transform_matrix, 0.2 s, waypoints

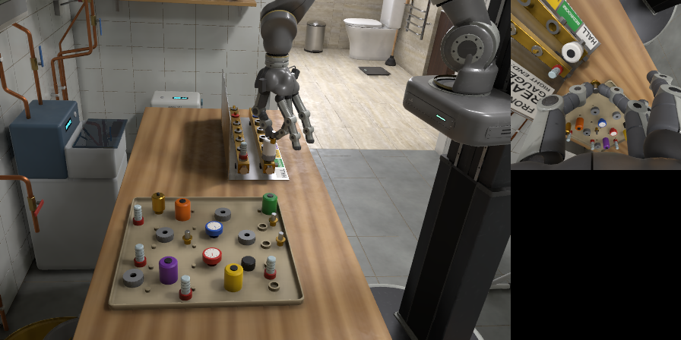R 484 -153 175, -2 5 -100, -56 83 5, 6, tips 0 -16 175, 30 96 176, 0 13 178, -30 96 176. Base. Camera 891 944 677, -28 -84 -47, -96 28 6
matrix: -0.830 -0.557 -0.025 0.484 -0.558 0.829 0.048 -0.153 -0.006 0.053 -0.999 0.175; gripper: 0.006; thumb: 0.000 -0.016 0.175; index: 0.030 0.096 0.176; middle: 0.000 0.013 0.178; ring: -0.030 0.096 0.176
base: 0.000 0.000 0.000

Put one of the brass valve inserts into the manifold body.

matrix: -0.831 -0.555 -0.027 0.471 -0.556 0.830 0.043 -0.207 -0.002 0.051 -0.999 0.180; gripper: 0.000; thumb: 0.000 -0.007 0.172; index: 0.030 0.095 0.176; middle: 0.000 0.000 0.172; ring: -0.030 0.095 0.176
